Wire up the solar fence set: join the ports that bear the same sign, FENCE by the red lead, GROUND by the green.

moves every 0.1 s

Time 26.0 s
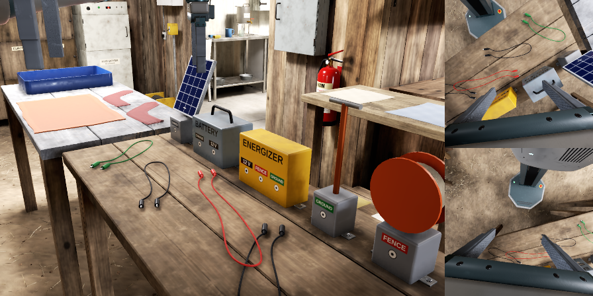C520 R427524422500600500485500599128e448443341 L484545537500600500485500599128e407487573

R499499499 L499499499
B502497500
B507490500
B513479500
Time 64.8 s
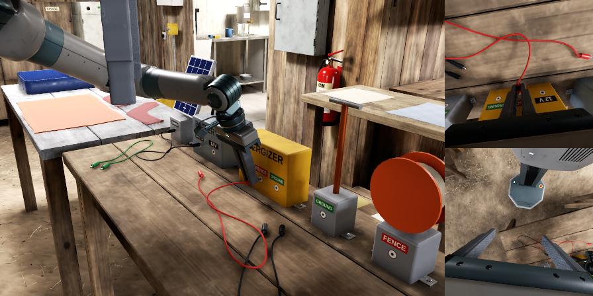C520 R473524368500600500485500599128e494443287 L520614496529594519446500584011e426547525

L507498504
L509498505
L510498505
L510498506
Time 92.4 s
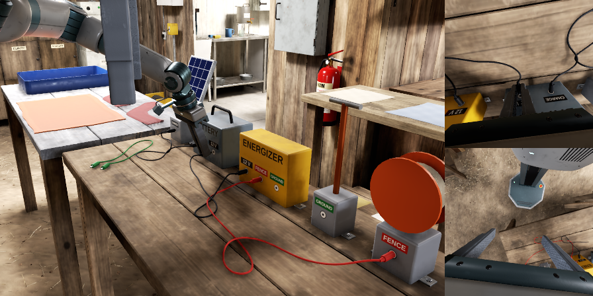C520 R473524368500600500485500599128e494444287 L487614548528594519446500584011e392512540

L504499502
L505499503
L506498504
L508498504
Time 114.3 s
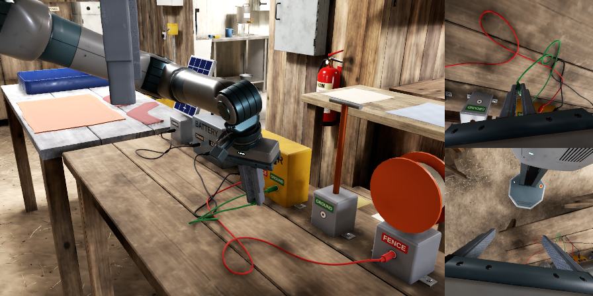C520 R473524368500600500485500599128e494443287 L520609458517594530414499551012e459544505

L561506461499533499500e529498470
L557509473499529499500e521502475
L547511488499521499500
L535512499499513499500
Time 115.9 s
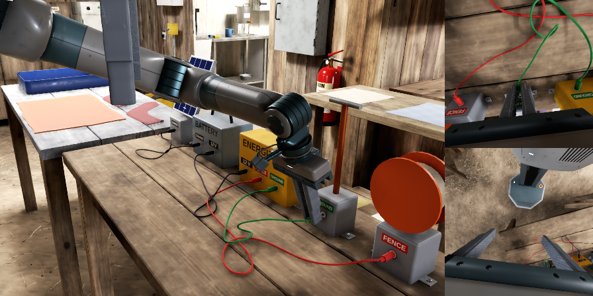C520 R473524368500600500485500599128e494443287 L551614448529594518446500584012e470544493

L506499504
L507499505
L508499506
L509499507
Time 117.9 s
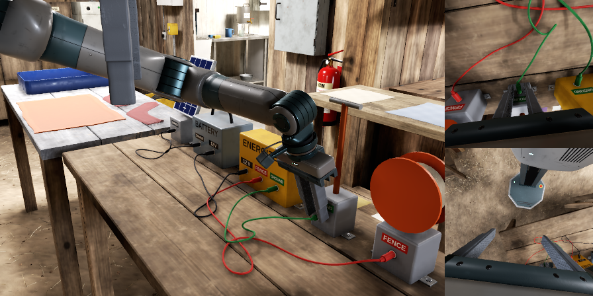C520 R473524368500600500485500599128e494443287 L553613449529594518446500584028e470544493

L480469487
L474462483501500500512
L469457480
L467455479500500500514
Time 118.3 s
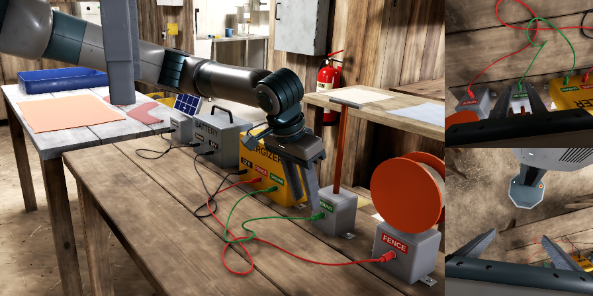C520 R473524368500600500485500599128e493443287 L546602444529594519446500584040e470539496

L466454479
L466455478500500501509e506484501
L467458479e509479499
L470461480500500501505e512468499
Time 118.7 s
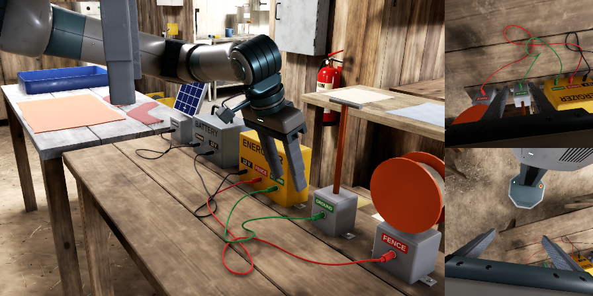C520 R473524368500600500485500599128e494443287 L533585436529594519446500584064e471534497

L474467483e511464501
L479474487e510468499
L486484492e506478500
L493492496
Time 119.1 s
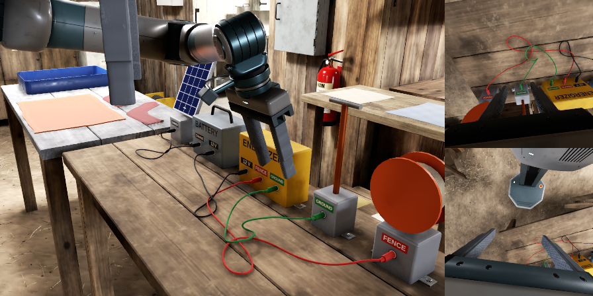C520 R473524368500600500485500599128e494443287 L527577432529594519446500584064e475523497

hold
hold
hold
hold
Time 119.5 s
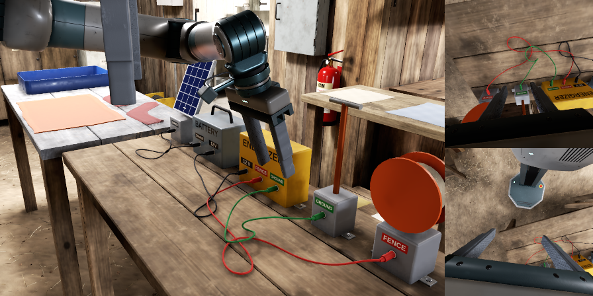C520 R473524368500600500485500599128e494443287 L527577432529594518446500584064e475522497

hold
hold
hold
hold
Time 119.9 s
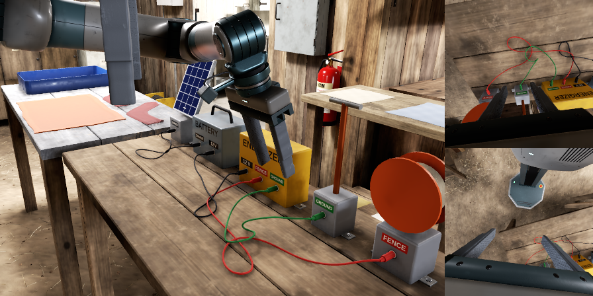C520 R473524368500600500485500599128e494443287 L527577432529594518446500584064e475522497

hold
hold
hold
hold
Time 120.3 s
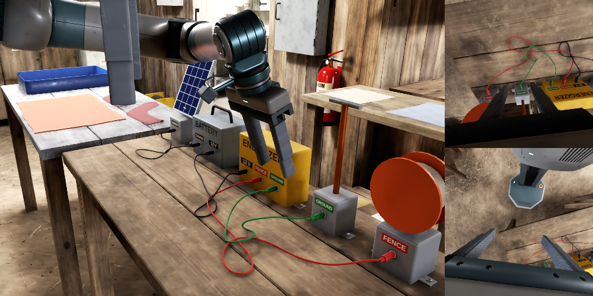C520 R473524368500600500485500599128e494443287 L527577432529594518446500584064e475522497

done
